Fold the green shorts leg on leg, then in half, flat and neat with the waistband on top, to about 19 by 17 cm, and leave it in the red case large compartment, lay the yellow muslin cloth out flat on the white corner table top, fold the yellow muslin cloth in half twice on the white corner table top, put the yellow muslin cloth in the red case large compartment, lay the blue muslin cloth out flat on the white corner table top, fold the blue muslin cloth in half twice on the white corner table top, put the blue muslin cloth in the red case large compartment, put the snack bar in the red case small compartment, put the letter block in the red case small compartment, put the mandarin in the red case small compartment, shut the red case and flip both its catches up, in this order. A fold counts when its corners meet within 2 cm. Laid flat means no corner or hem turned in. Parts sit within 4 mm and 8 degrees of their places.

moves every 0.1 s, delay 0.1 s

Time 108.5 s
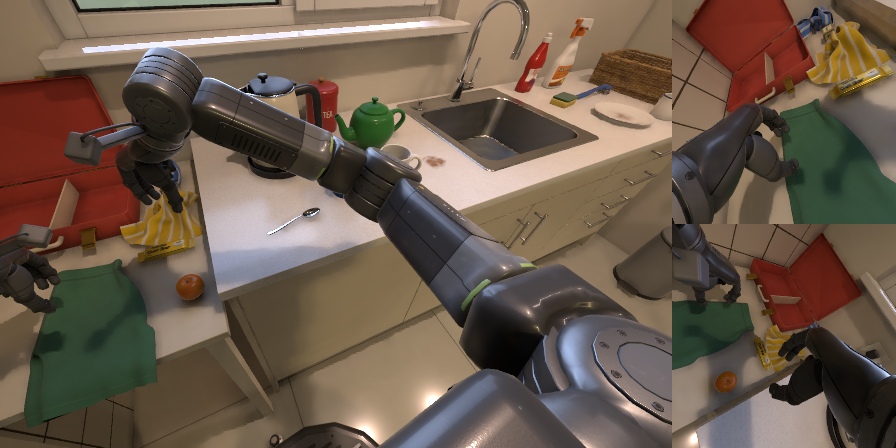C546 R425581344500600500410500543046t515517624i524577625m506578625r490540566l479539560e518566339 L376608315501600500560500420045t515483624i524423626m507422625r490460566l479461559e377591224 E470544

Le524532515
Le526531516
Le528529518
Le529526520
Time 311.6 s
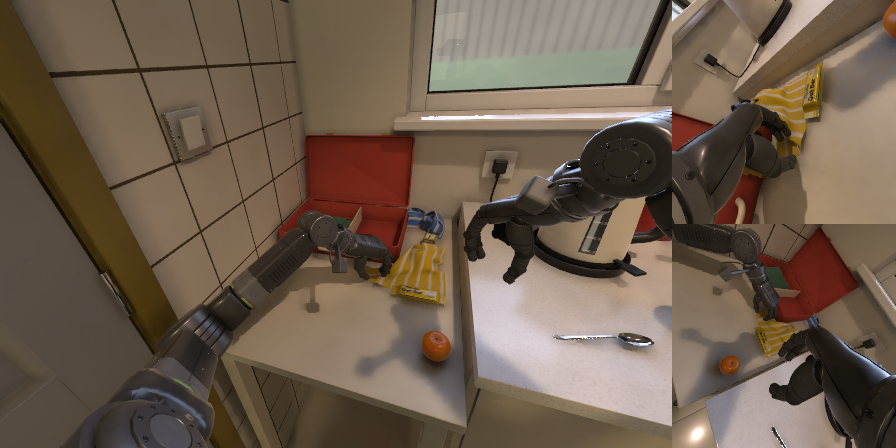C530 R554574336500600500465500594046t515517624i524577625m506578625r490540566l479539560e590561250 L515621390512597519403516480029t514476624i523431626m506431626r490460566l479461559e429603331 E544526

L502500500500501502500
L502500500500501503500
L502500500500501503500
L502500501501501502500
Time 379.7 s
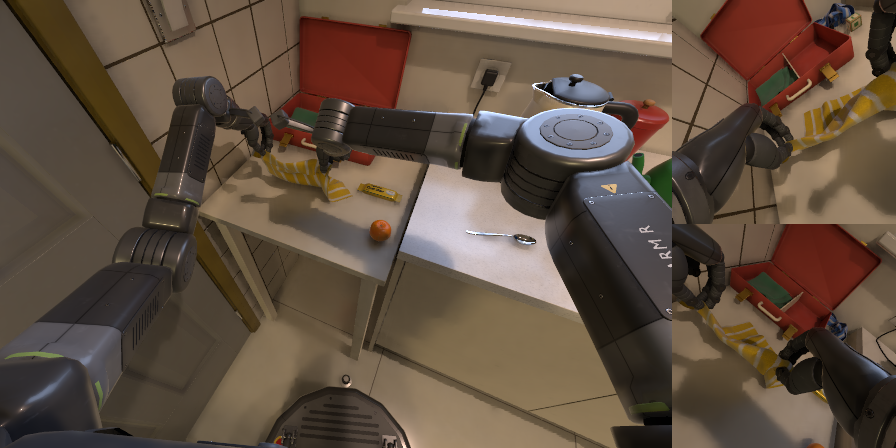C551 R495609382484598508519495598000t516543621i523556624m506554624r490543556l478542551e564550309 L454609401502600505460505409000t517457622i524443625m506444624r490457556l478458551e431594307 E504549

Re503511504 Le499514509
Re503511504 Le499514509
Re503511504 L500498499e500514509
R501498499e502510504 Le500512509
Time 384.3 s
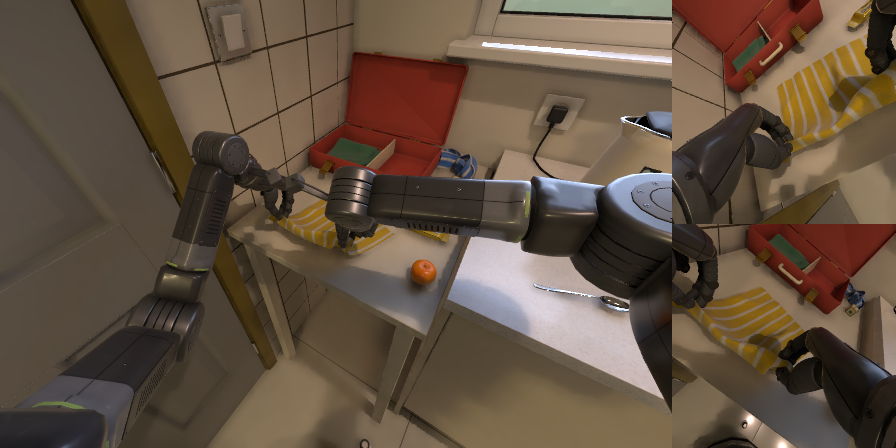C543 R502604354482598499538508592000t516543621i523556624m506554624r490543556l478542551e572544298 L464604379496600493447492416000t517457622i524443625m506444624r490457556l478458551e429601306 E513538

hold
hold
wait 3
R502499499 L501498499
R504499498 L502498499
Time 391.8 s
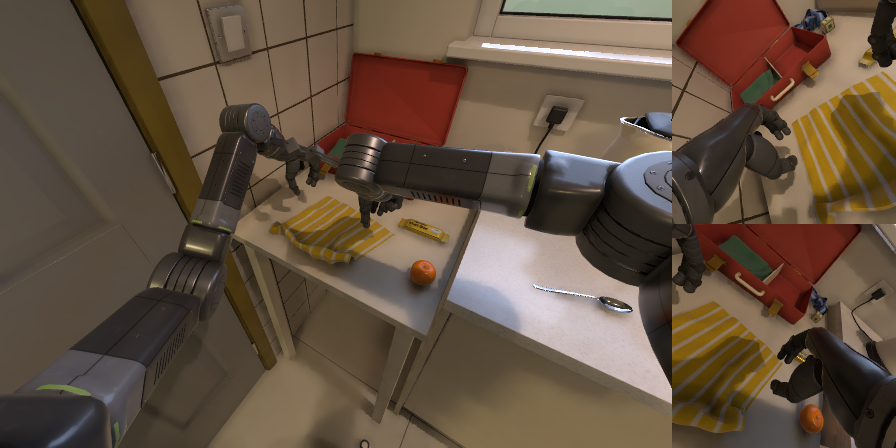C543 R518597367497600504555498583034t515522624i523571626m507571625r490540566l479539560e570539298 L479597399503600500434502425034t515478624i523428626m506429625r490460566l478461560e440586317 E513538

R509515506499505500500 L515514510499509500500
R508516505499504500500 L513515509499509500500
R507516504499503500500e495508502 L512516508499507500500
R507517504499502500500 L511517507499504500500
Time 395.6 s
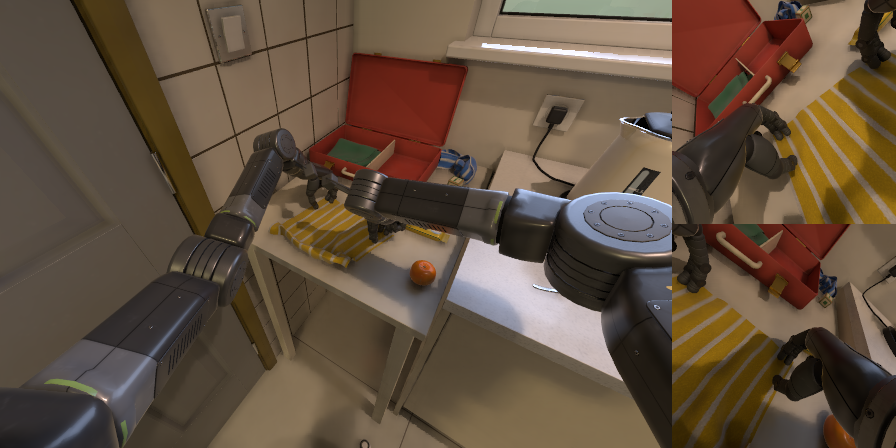C543 R524621368497600502561500579021t515532623i523569625m507567624r490540563l479539557e569555296 L488621402502600498424500435033t515477624i523429626m506429625r490460566l478461560e449587316 E513538

R501500499r500500502l500500502 Li501500499m501500500
R501499499t500493501 L501499499
Rt500495501i500502501r500500502l500500501 Lm501500501
Rm500503501l500500501 Li500500501
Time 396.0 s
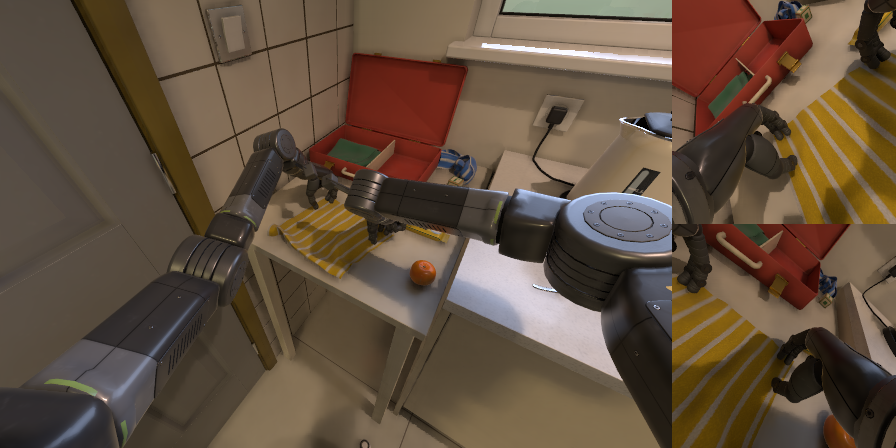C543 R524621368497600502561500580031t515524624i524571625m507569625r490540565l479539559e569555296 L488621402502600498424500435033t515477624i524429625m507430625r490460566l478461560e449587316 E513538

Rt500497501 Lm500499501
Ri500501500 L500499498
Rt500498500 Lm499499500
R501500500 L500499499500499500500
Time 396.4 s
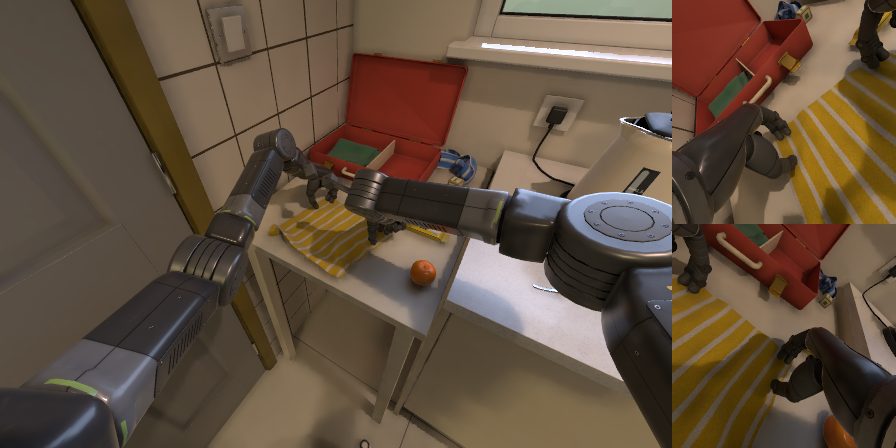C543 R524621368497600502561500580034t515522625i524571626m506571625r490540566l479539559e569555296 L488621402502600498424500435033t515477624i524429626m507430625r490460566l478461560e449587316 E513538

R502500502500499500500i500499500 L500500500m499499500
R502500504500497500500m499502501 L500500501500498500500
R502500506500497500500 L499500502500497500500
R503500507500497500500i500501500 L499500503500496500500
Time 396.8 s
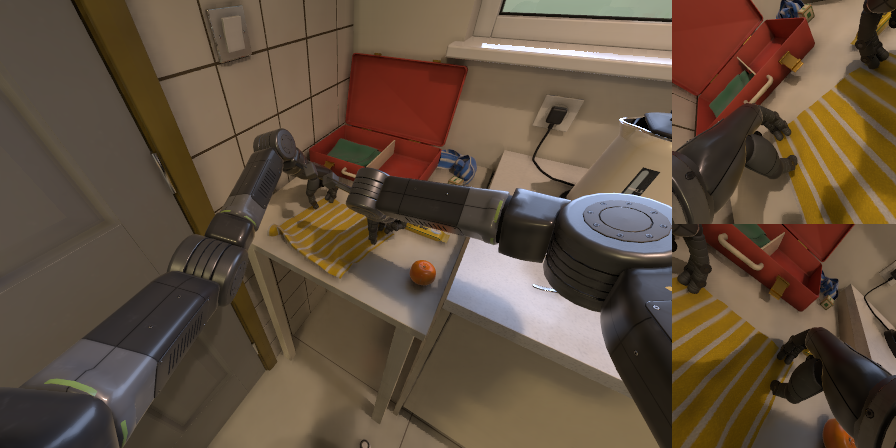C542 R523615370497600502558500581034t515521624i524570625m506570625r490540566l479539559e567550295 L486615402503600498426500432032t515477624i524430626m506429625r490460566l478461560e447581315 E513538

R503500508500496500500t499500500 L499500503500496500500
R503500508501495500500t500501500 L499500503500496500500i499499499m501499500
R503500508501496500500m501503501 L499500503500496500500m501498501
R503500508500496500500 L499500503500496501500i500499500
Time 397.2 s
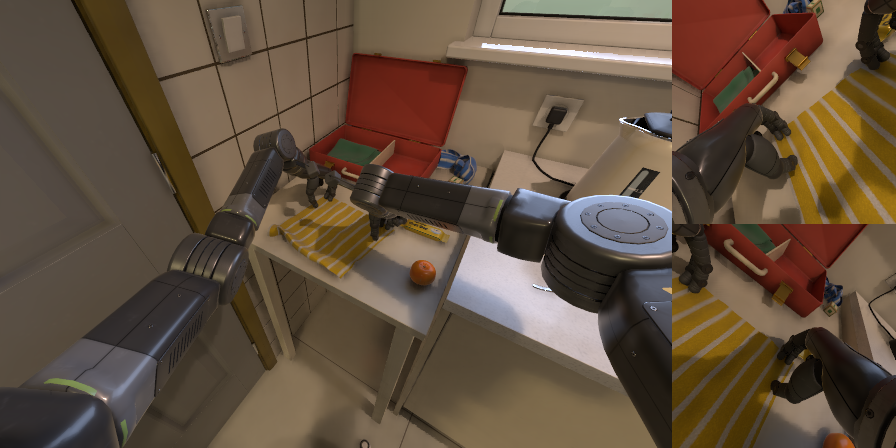C542 R524615373498600502554500584034t515522624i524571625m506570625r490540566l479539559e567551295 L486615404503600498430500429033t516477624i523429625m507429625r490460566l478461560e448580315 E513538

R503500509500496501500t500501500 L499500503500496501500
R503500509500496501500 L498500503500496500500t499500500
R504500508500496500500t500501500 L498500504500496500500i500501500
R503499508500496500500 L498500504500495500500m499499501
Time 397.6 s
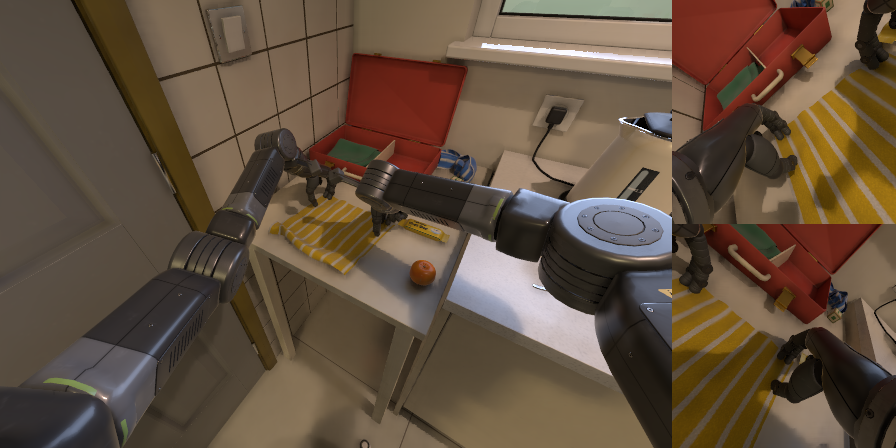C542 R525615376497600501549500587033t515522624i524571625m506571625r490540566l479539559e566552295 L485615405503600498433500425033t515477624i524429625m507429625r490460566l478461560e448580316 E513538

R503499508501496500500 L499500503500496500500
R503500508501496500500 L499500502500496500500
R503500507500496500500 L498500502500496501500
R502499505 L498500502500497501500m500498501
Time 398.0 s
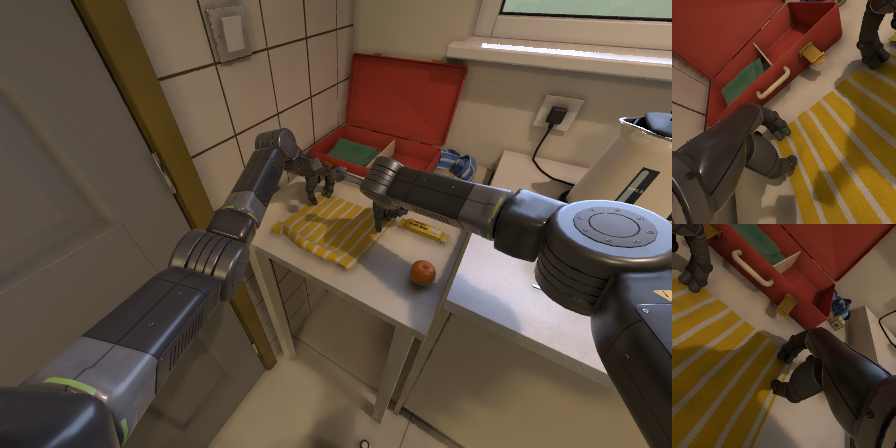C542 R526615380497600502544500590034t515523624i524571625m506571625r490540566l479539559e565553295 L485615407503600498438500422032t515477624i524429625m506430625r490460566l478461560e448579316 E513538

R502500504500498501500m500502501 L499500502500498500500
hold
Lm500497501
hold
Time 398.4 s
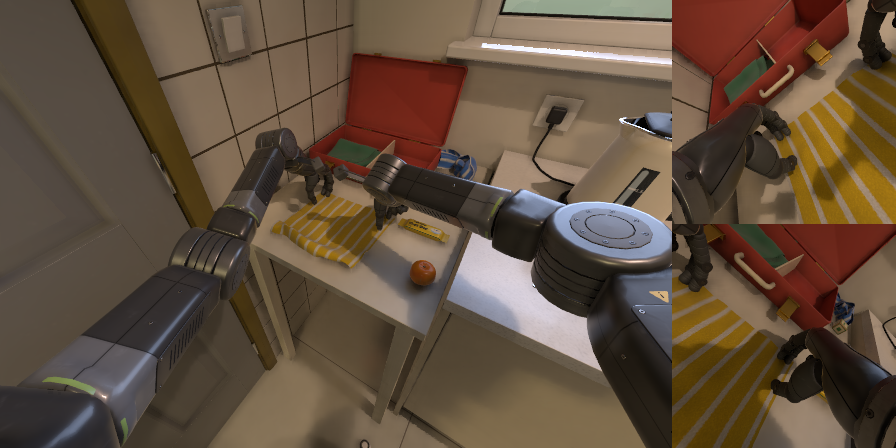C542 R526615381497600501543500590033t515523624i524571625m506571625r490540566l479539559e565553295 L485615407503600498439500421033t515477624i524429625m506430625r490460566l478461560e448578316 E513538

hold
R501498499 L500498499
R501495499 L500496498
R501492499 L500492499
R500488499m500500499 L500489498
R500487498m500498499 L500486498m500501499
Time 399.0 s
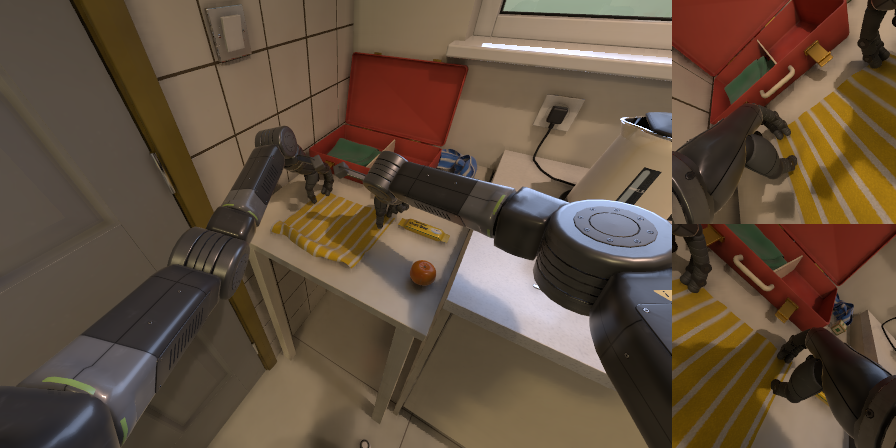C543 R528613386497600501543500590034t515523624i524571625m506573626r490540566l479539559e567551299 L486613412503600498439500421034t515477624i524429625m506427626r490460566l478461560e449578321 E513538

R501487498 L500486498m500502499
R501487498 L501486499
R501488499 L501487499
R500490499 L501490498
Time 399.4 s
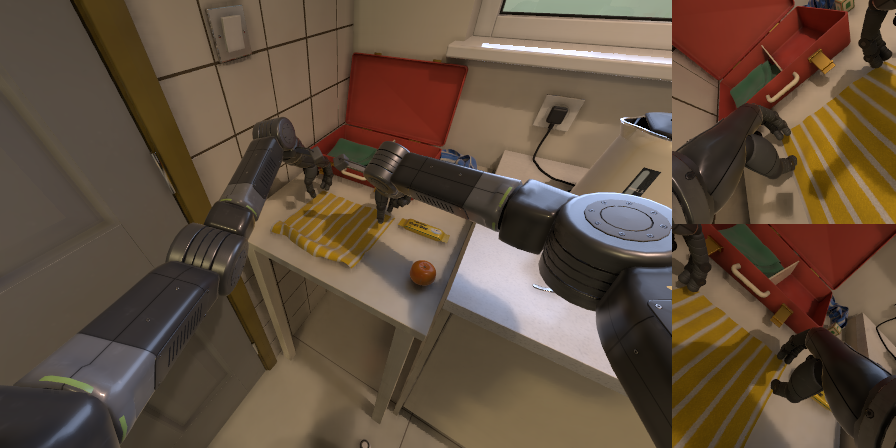C543 R528614382497600501542500591033t515523624i524571625m506571625r490540566l479539559e568555296 L486614408503600498439500420033t515477624i524429625m506429625r490460566l478461560e450582317 E513538

R501493499 L501493498
hold
hold
hold
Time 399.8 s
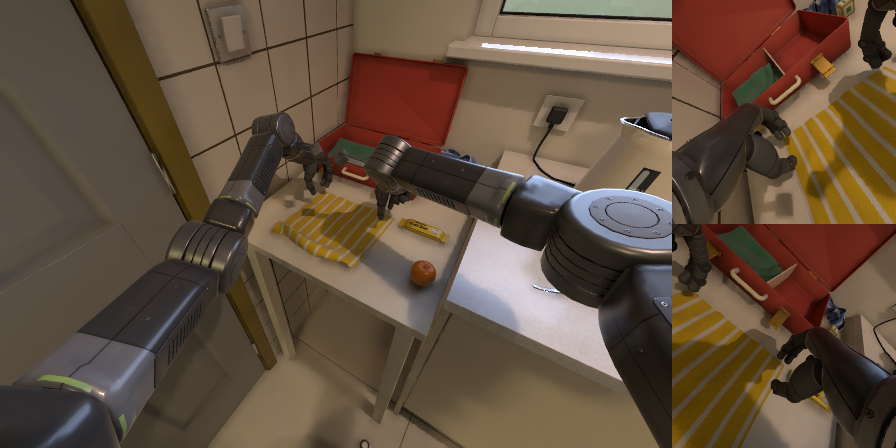C543 R528612382497600501543500590033t515523624i524571625m506571625r490540566l479539559e568554296 L486613408503600498439500420033t515477624i524429625m506429625r490460566l478461560e450581318 E513538

L500498498
R500498498
hold
hold
R501499499
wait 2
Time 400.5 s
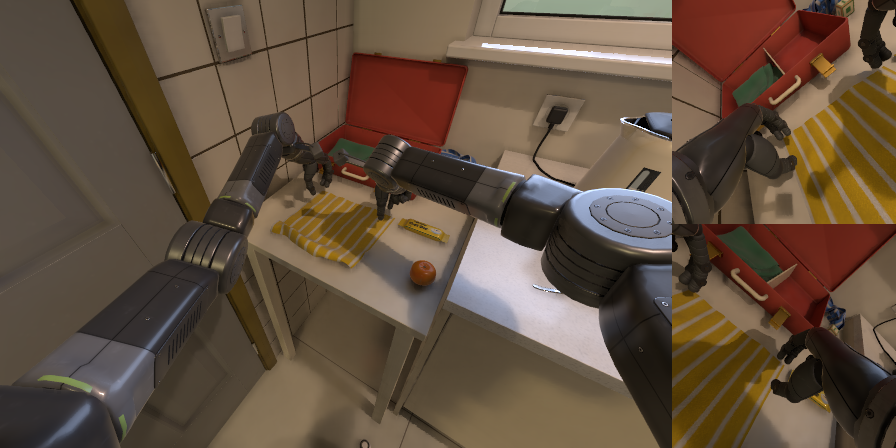C543 R528612382497600501543500590033t515523624i524571625m506571625r490540566l479539559e568554296 L486612408503600498439500420033t515477624i524429625m506429625r490460566l478461560e450581318 E513538

hold
R498497496t500494500i500506500m500506500 L498497495t500506500i500494500m500494500
R495496492500501500500t500489500i500511500m500511500 L494495491500499500500
R493494489t500488500i500512500m500512500 L490494485
R490494486500502500500 L487494481
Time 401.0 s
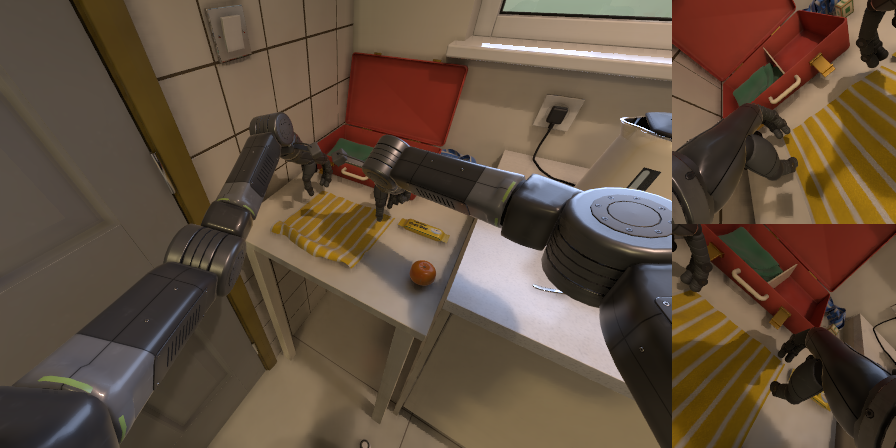C543 R527612380497600501543500590049t515515624i524579626m506579625r490540566l479539559e569553295 L484612406503600498440500420043t515482624i524424625m506424625r490460566l478461560e447585316 E513538

R489495484500502500500e499493500 L485495479500500501500
R487496482500502499500 L485495478500499501500
R487497481500502500500 L484496478
R487498480500503500500 L484498478
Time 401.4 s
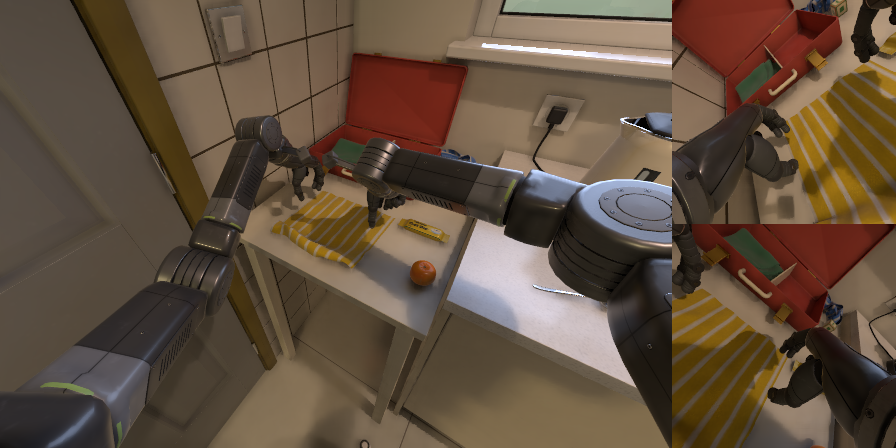C543 R522610374497600502546500589060t515510624i524584625m506584625r490540566l479539559e569551295 L478610398502600499441500419045t514483624i524423625m506423625r490460566l478461560e441594312 E513538

R488499480 L485498479
R488499480500502500500 L486499478
R488502479 L485502479
R488505479 L485505479
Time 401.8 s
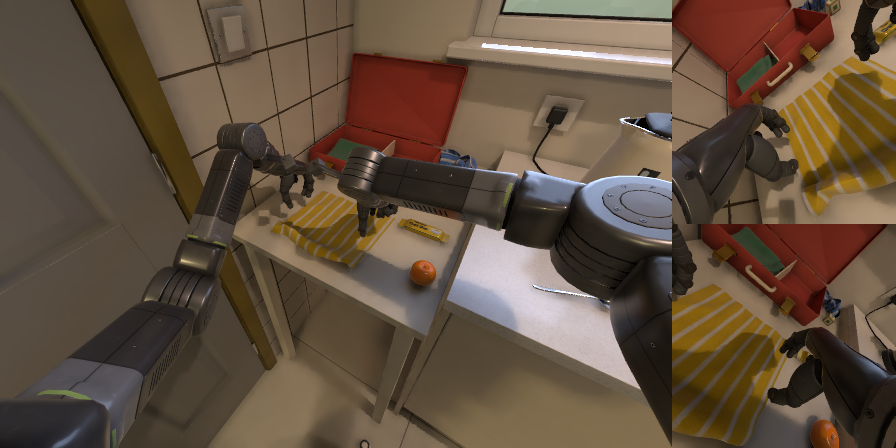C543 R517610367497600502549499587060t515510624i524584625m506584625r490540566l479539559e569550295 L472610390502600499441500419045t514483624i524423625m506423625r490460566l478461560e434601307 E513538

R488509480 L486508481
R490510481e497502501 L488509482
R492509484 L491509486
R494506488 L494507489
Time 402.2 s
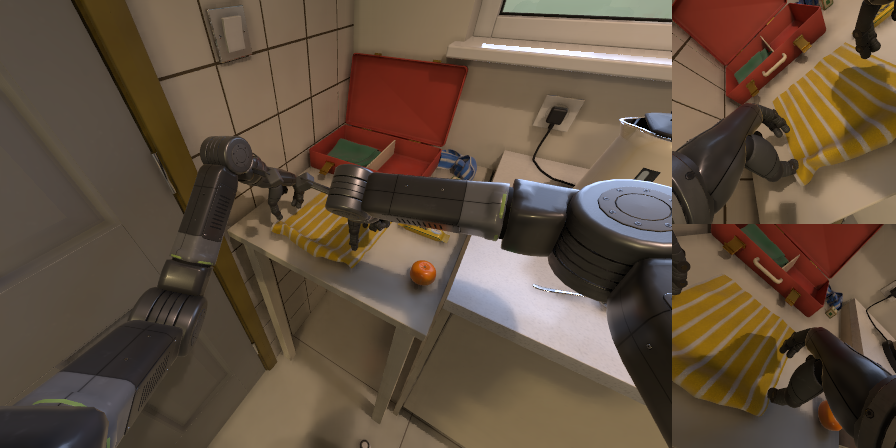C543 R512614359497600502549500587060t515510624i524584625m506584625r490540566l479539559e569551296 L466614383503600498441500419045t514483624i524423625m506423625r490460566l478461560e429606302 E513538

R497503493 L497503494
L499500497
hold
L500498499500499500500
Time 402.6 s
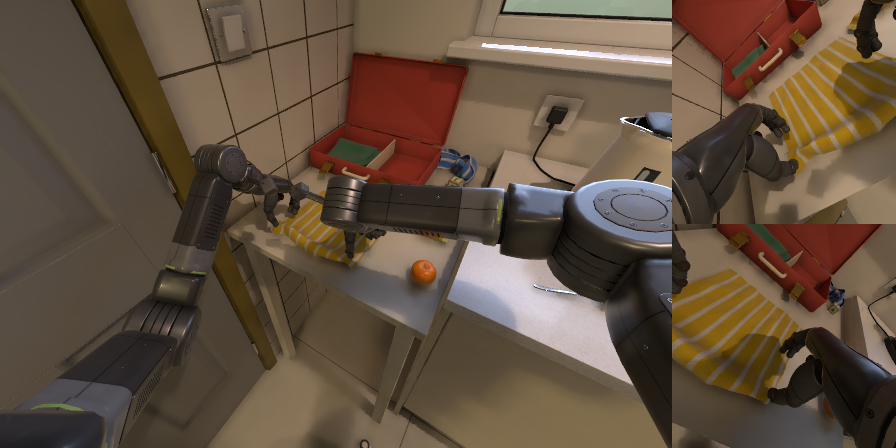C543 R510610361497600502549500587060t515510624i524584625m506584625r490540566l479539559e568546299 L465609385503600498440500420045t514483624i524423625m506423625r490460566l478461560e427602305 E513538

hold
hold
R500500499 L501500498
R500501498 L501501498
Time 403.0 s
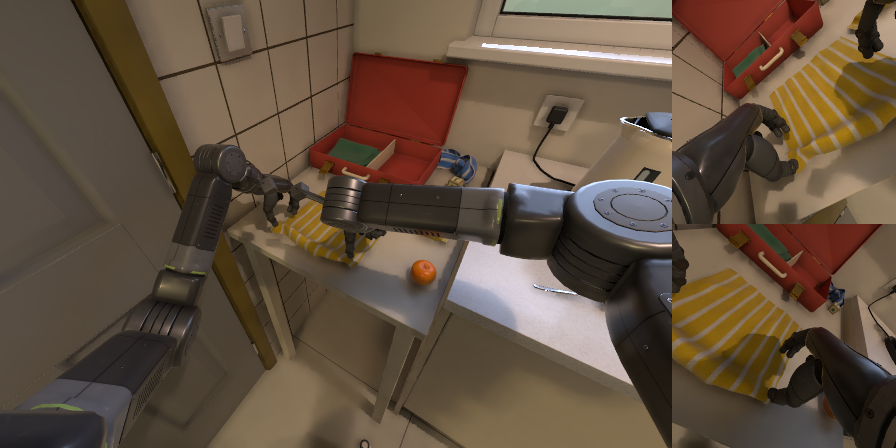C543 R510610361497600502549500587060t515510624i524584625m506584625r490540566l479539559e567546299 L464609385503600498441500419045t514483624i524423625m506423625r490460566l478461560e427602305 E513538

R500502498 L500503498
R500503498 L500504498
R500504499 L500505498
R499505498 L500504498
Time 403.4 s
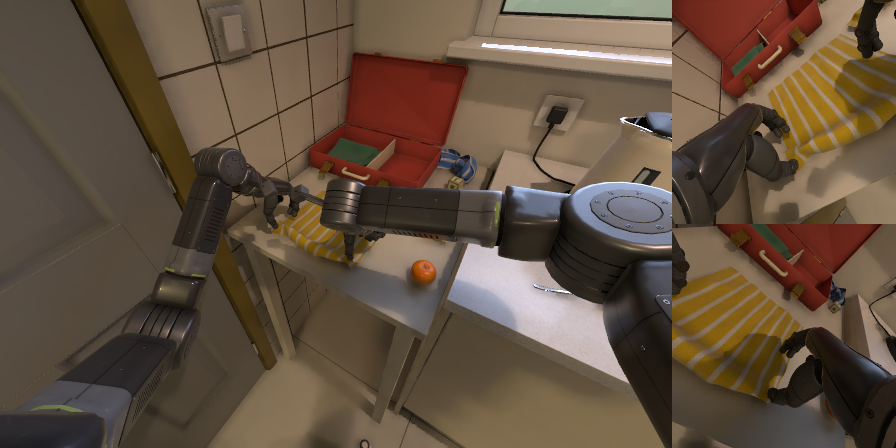C543 R510611360497600502549500587060t515510624i524584625m506584625r490540566l479539559e567547299 L464611384503600498441500419045t514483624i524423625m506423625r490460566l478461560e427603304 E513538

R500505498 L500504498
R500504498500500499500 L499504498
R500502499 L500503498
R500501499 L500502498
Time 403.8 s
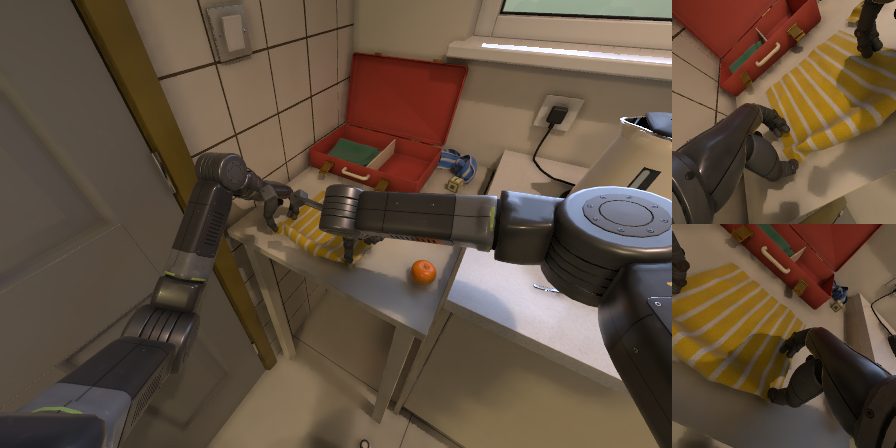C543 R509613360498600502549500587060t515510624i524584625m506584625r490540566l479539559e566548299 L464613384503600498441500419045t514483624i524423625m506423625r490460566l478461560e427604303 E513538

hold
R501500499
R501499499
hold
hold
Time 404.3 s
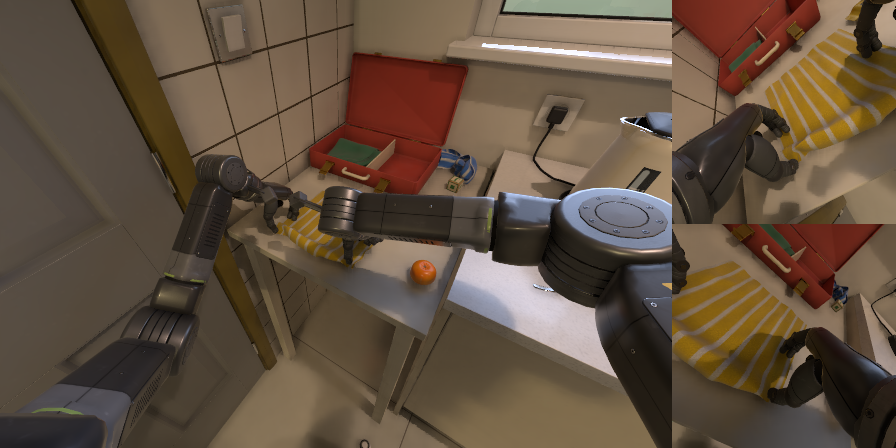C543 R509614360498600502549500587060t515510624i524584625m506584625r490540566l479539559e566548299 L464614384503600498441500419045t514483624i524423625m506423625r490460566l478461560e427604303 E513538

hold
R501499499 L501499499
R501500499 L501500499
R501501499 L501501499500501501500
R501502499 L500502499
R500502499 L500501500
R500502499499500501500 L500501500
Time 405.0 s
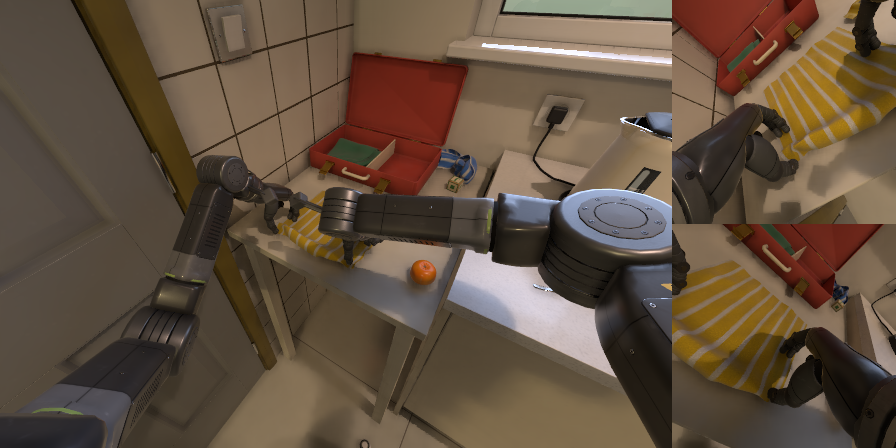C543 R510615360498600502549499587060t515510624i524584625m506584625r490540566l479539559e566549299 L464615384502600498440500420045t515483624i524423625m506423625r490460566l478461560e426604303 E513538

R501499499500500500500 L501499499
hold
hold
hold
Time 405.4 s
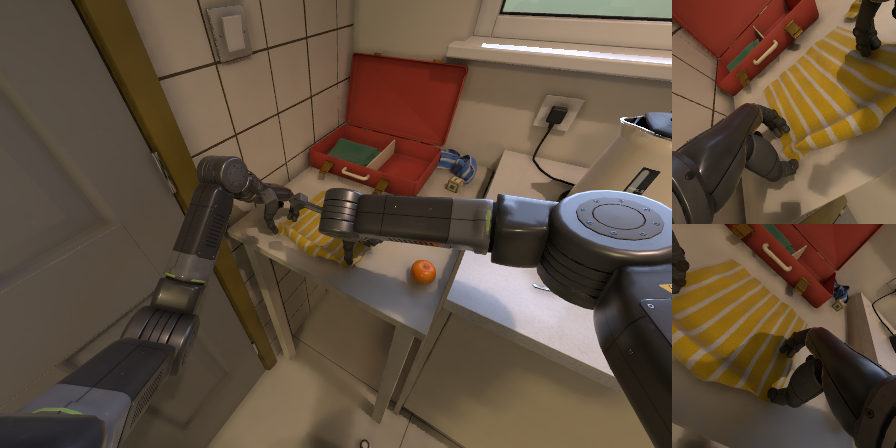C543 R509615360498600502549500587060t515510624i524584625m506585625r490540566l479539559e566549300 L464615384502600498440500420045t515483624i524423625m506423625r490460566l478461560e426604303 E513538

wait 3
R500499499500500501500
R500500499
L500500499
R501501498 Lm500499501
R500501498t500498500i500502500m500502500 L500500498t500502500i500498500m500497501
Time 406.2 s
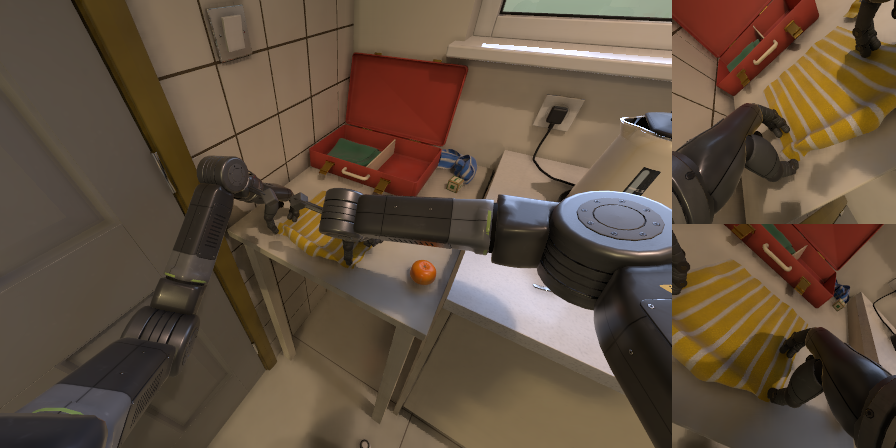C543 R509615360497600502549500587060t515510624i524584625m506585625r490540566l479539559e566549300 L464615384502600498440500420045t515483624i524423625m506423625r490460566l478461560e426604303 E513538

R500501497t500499500i500501500m500501500 L500501498t500501500i500499500m500498501
R499501497t500495500i500503500m500505500 L499501497500500500500t500504500i500496500m500494500
R499501496t500497500i500500499m500502500 L499501497t501500500i500499500m500497500
Rt501492500i500504500m500506501 L499501497t500505500i500496500m500492500
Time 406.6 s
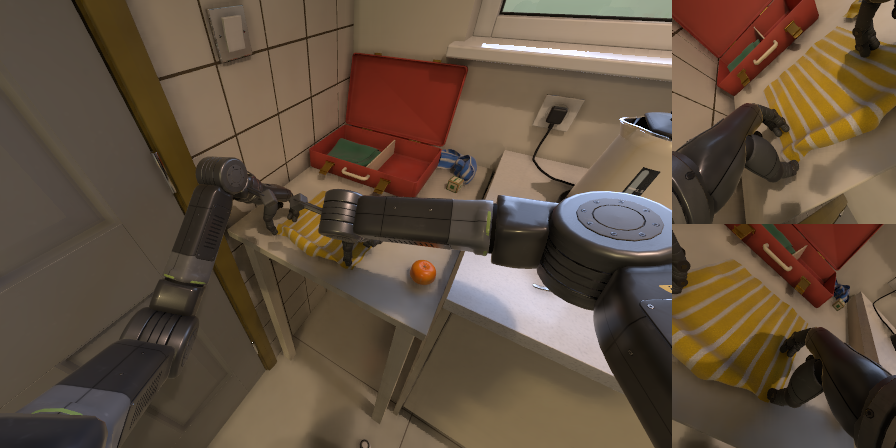C543 R509615360497600502549500587064t515508624i524586625m506587625r490540566l479539559e566550300 L463615384502600499440500420049t515485624i524421625m506420625r490460566l478461560e426605302 E513538

R499501496t501495500i500501500m500502501 L499500497t500502500i500499500m500496501
Rt501490499i500505500m500508500 L499500497t500508500i500495500m500491501
R499501496t500498500i500501500m500505500 L499501497t501504500i500499500m500496501
Rt500497500i500505500m500509500 L499501497t501506500i500495500m500491500
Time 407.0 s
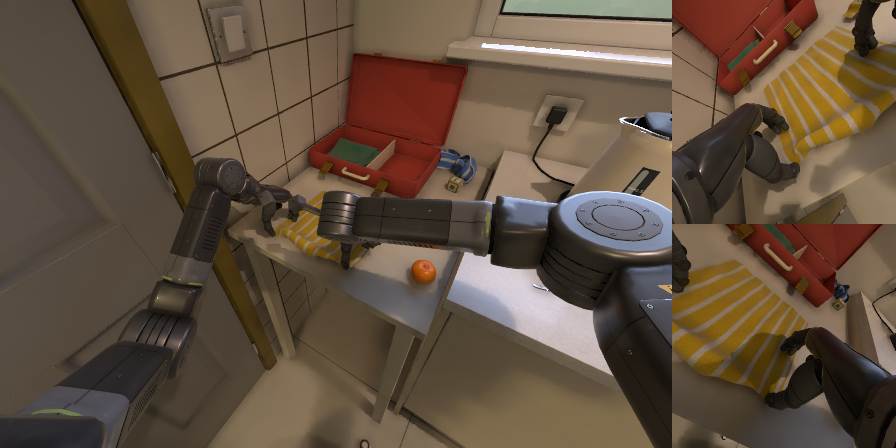C543 R508615359498600502549500587077t516500624i524590625m506592625r490540566l479539559e566550300 L463615383502600499440500420060t515491624i524417625m506415625r490460566l478461560e425605302 E513538

R500500497i500504500 L499501497t500503500
R500501497m500506500
hold
hold
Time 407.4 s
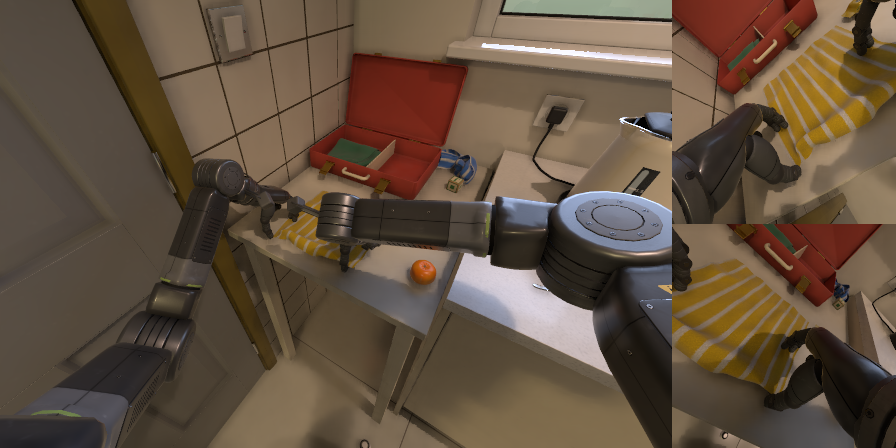C543 R508615358498600502549499587082t515499624i524594625m506598625r490540566l479539559e566550300 L462615382502600499440500420066t515493624i524413625m506410625r490460566l478461560e425605301 E513538

R501500499m500500501 Lm500498501
hold
R501501499m500499501 Lt500501500m500499501
Rm499498501 Lm500500501
hold
Rm500498500 Lm500500501
Rm500497500 Lm500501501
Rm500497500
Rm500496500
R501499498m500496501 L500499498m500501500
R501496498 L500496498
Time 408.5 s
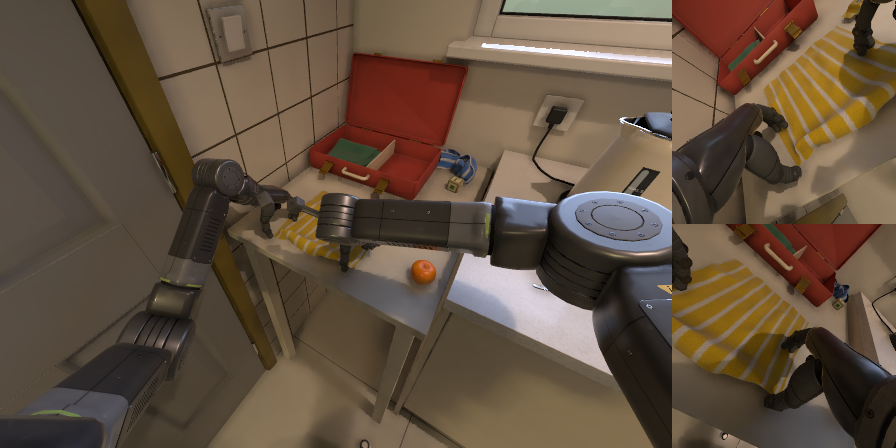C543 R508615358498600502549499587081t515499624i524594625m506596625r490540566l479539559e566550300 L462615382502600499440501420066t515494624i524413625m506411626r490460566l478461560e425605301 E513538

R501492498m499496501 L501492498m500502500
R501488499m500499500 L501488499
R501487498m500501499 L501487499
R502487498 L501487498
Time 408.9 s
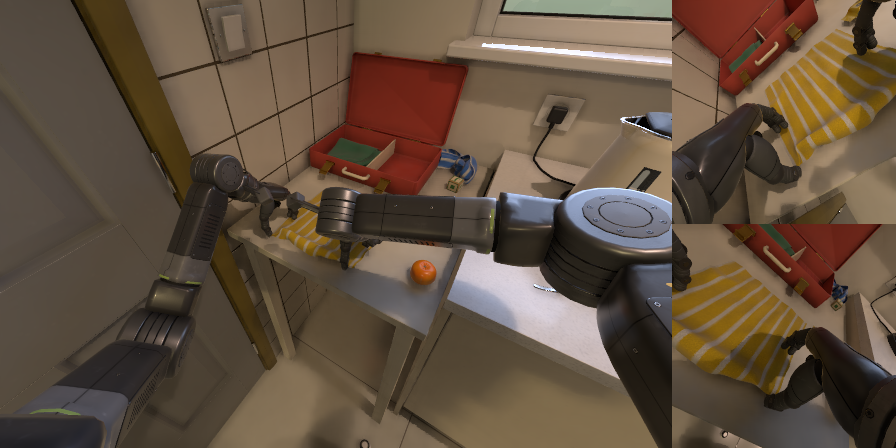C543 R508612358497600501549500587080t515499624i524594625m506593626r490540566l479539559e567548299 L462611382502600498440500420065t515494624i524413625m506413626r490460566l478461560e425604302 E513538

R504488497 L502488498
R506489496m500501500 L504489498
R508490495 L505490497
R509491494 L505490496
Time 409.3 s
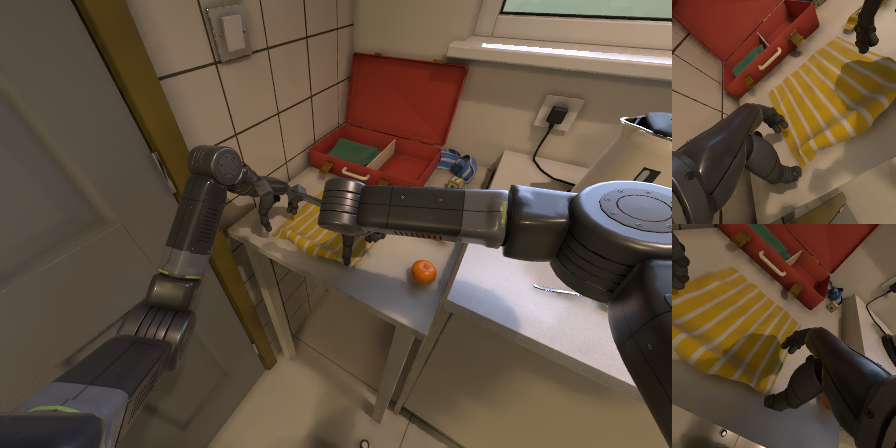C543 R510607357497600502549500587081t515499624i524594625m506594625r490540566l479539559e570546299 L463608381502600498440500420065t515494624i524413625m506413626r490460566l478461560e426602304 E513538

R508493495 L504492496
R505495495 L503494497
R503497497 L502497498
hold
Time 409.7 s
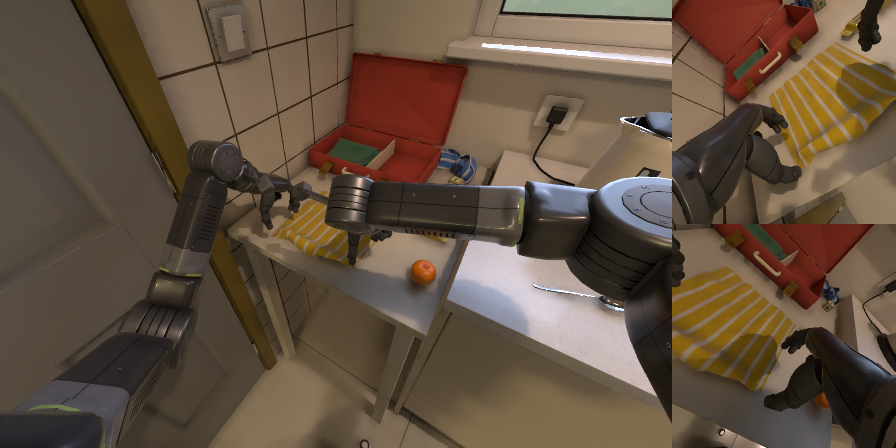C543 R512606355497600502549500587081t515499624i524594625m506594625r490540566l479539559e572544298 L464605381502600498440500420065t515494624i524413625m506413626r490460566l478461560e426602305 E513538

hold
Rt500501500i500499500m500499500
R501498497502499499500t500507500i500493500m500494500
R501498496505498498500t500512500i500488500m500488500
R501498494508498496500t499512500i500488500m500488500e499495500
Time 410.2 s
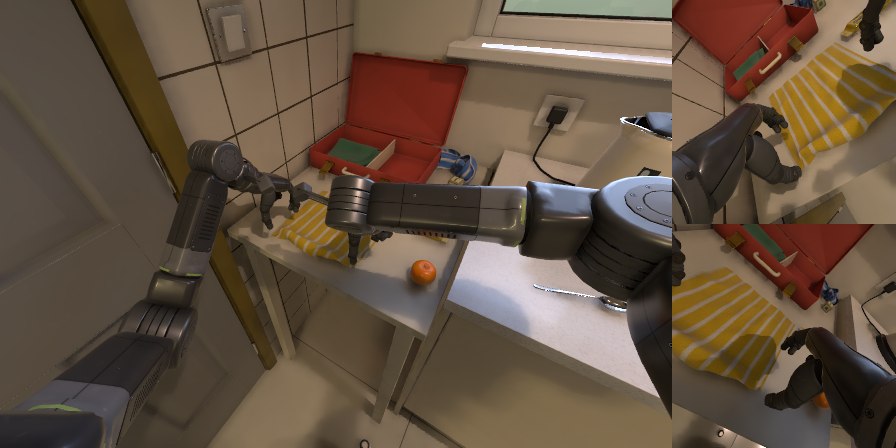C543 R512605355499600504548497588067t516505624i524587625m506588625r490540566l479539559e573544298 L464606381502600498440500420065t515494624i524413625m506413626r490460566l478461560e426602304 E513538

R500499492511497495500t499512500i500488500m500488500e498494500
R499498491513497495500t500511500i500489500m500488500
R500498490513497495500t500510500i500495500m500495500
R501498490513497494500t500502500i500496500m500496500
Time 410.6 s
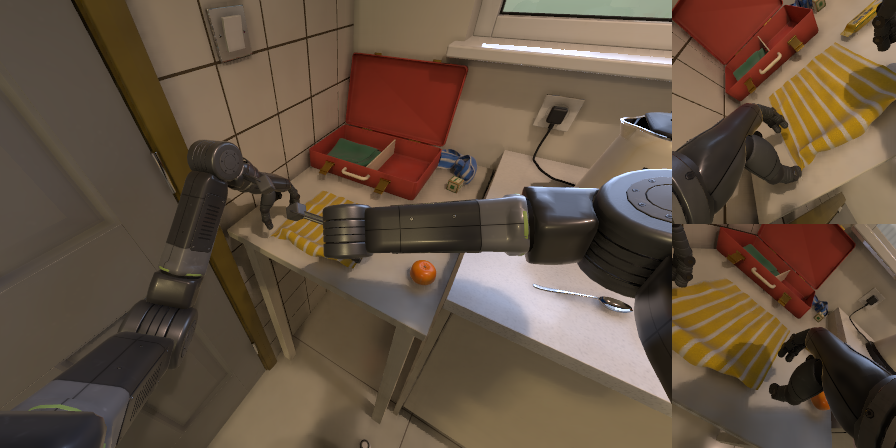C543 R512605353505598521544479587039t515519624i524573625m506574625r490540566l479539559e572542298 L464606381502600498440500420065t515494624i524413625m506413626r490460566l478461560e426602304 E513538

R501499490514496494500t500502500m500498500
R500499491514496494500r500500499
R500499491514497494500t501508499i500496499m500496499r500500498l500500498e491500502
R500499490514497494500t500501500i500499500m500499500r499500500l501500500e491498502
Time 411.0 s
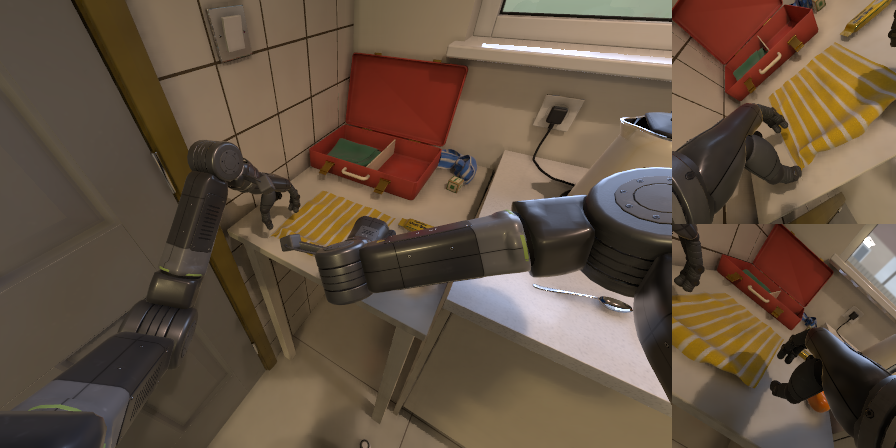C543 R513605350512591540537459583033t515523624i524571625m506571625r490540565l479539559e570542298 L464606381502600498440500420065t515494624i524413625m506413626r490460566l478461560e426602305 E513538

R501499490514497494500i500501500m500501500r500500501l500500501e490500502
R501499491514497495500
R501499491514497495500t500499500e493510502
R501499491514496494500e496517501
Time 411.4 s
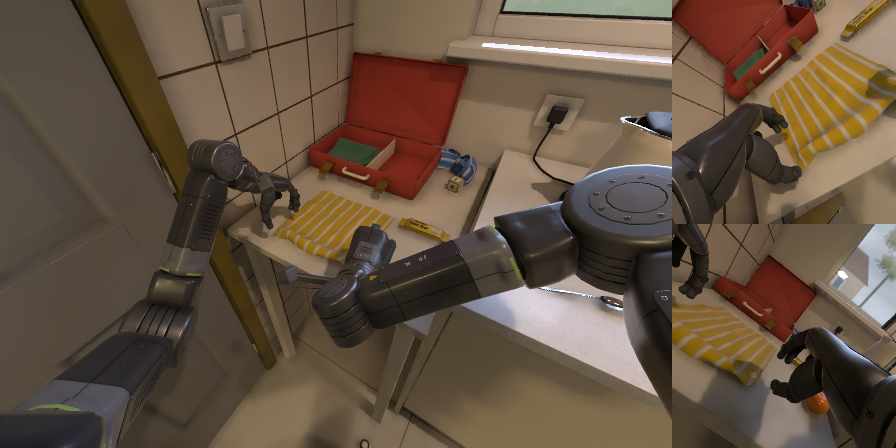C543 R513604347516580557529441575035t515522624i524571625m506572625r490540566l478539560e567543299 L464605381502600498440500420065t515494624i524413625m506413626r490460566l478461560e426602305 E513538

R501500490513496494500e498521501
R501500491514497494500e498521501
R501501491514497494500e497522501
R501499492513497494500e499521499
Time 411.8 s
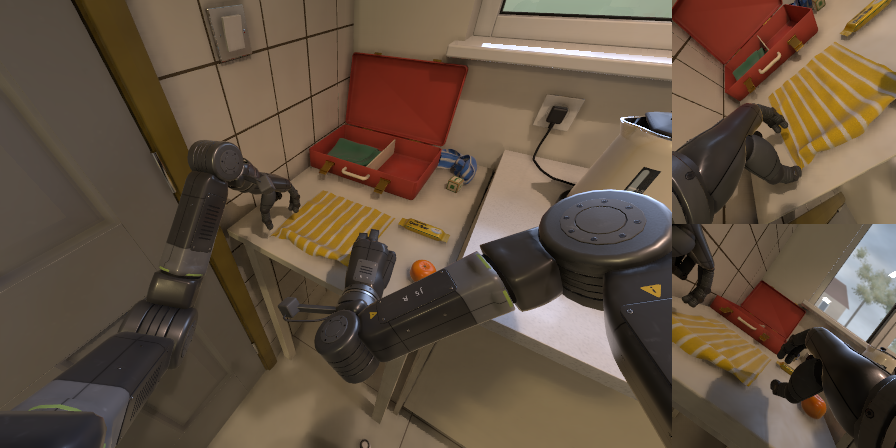C543 R513604345520566572520425563035t515522624i524572625m506572625r490540566l478539560e566551300 L464606381502600498440500420065t515494624i524413625m506413626r490460566l478461560e426602305 E513538

R499501492511497495500e505529497
R494501493509496498500e521557488
R500500495507498498500e533579476
R507498498505501498500e527560477
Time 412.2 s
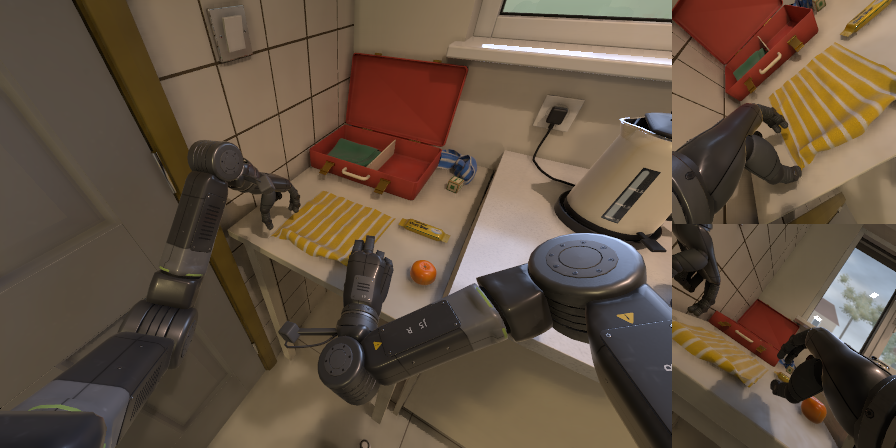C543 R512610339519556581513417554035t515522624i524572625m506572625r490540566l478539560e574577292 L465612377502600498441500419065t515494624i524413625m506413626r490460566l478461560e427608300 E513538

R508498499503501498500e513527487
hold
hold
hold
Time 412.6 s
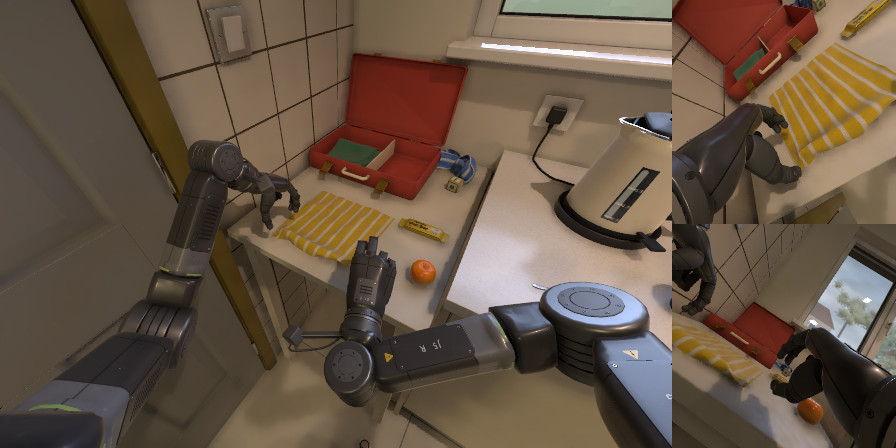C544 R511612337521554582512416552035t515522624i524572625m506572625r490540566l478539560e574587286 L462614375502600498441500419065t515494624i524413625m506413626r490460566l478461560e424610299 E513538

hold
hold
Re496489506
R500499499e491477511
Re488471512
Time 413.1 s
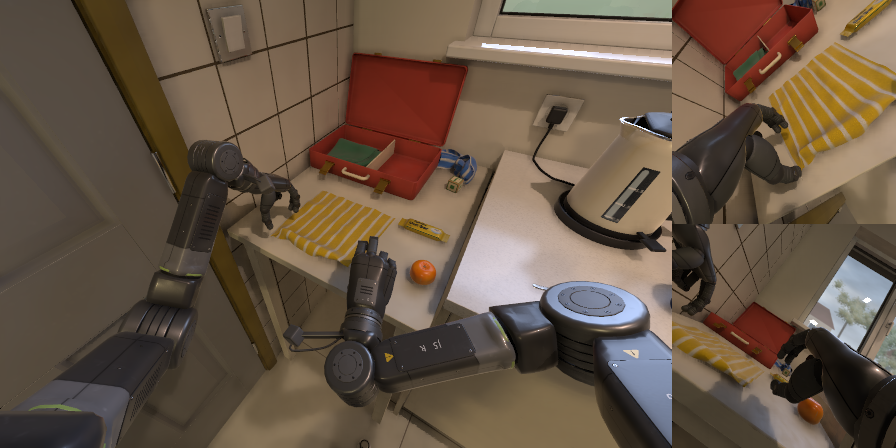C543 R513603342521554582513416552035t515522624i524572625m506572625r490540566l478539560e575574294 L464606381502600498440500420065t515494624i524413625m506413626r490460566l478461560e426602305 E513538

Re488473510
hold
hold
hold
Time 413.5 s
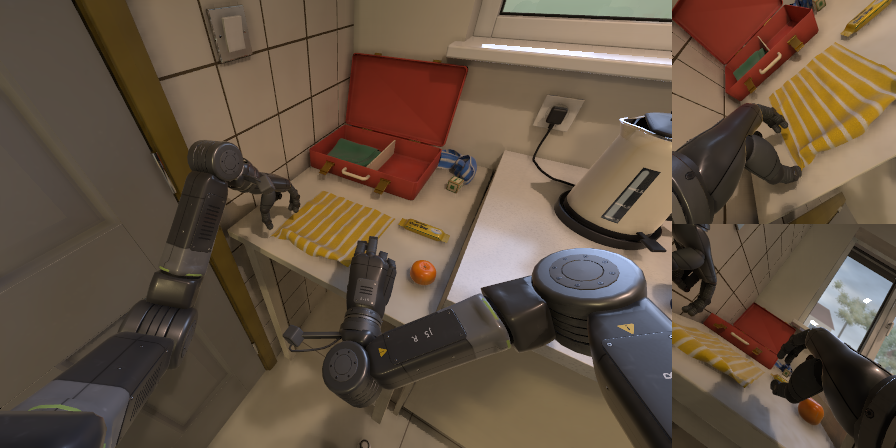C543 R514609339520554582512416552035t515522624i524572625m506572625r490540566l478539560e573573293 L465612377502600498441500419065t515494624i524413625m506413626r490460566l478461560e427608300 E513538

hold
hold
R500498501498500501500t500494500i500506500m500506500 L502499499500501500500t500494500i500505500m500505499
R500497504495500502500t500488500i500512500m500511500 L504499499500502500500t500490500
R499496507491500503500t500484500i500516500m500516500e510505496 L506498498501504500500t500495500i500505500m500505500
